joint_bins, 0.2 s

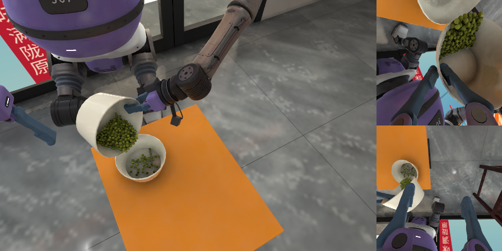R joints 81 15 -78 73 79 -97 57, 562 -69 773, 0 0 -100, 0 -100 0, 100. L joints 48 49 -80 94 124 -54 72, 389 121 611, -23 -81 -54, 88 -41 24, 5. Torso joints 58. Camera 834 185 1159, -53 12 -84, 21 98 1

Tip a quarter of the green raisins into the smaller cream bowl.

128 128 128 128 128 128 128 255 128 128 128 128 128 128 128 0 128
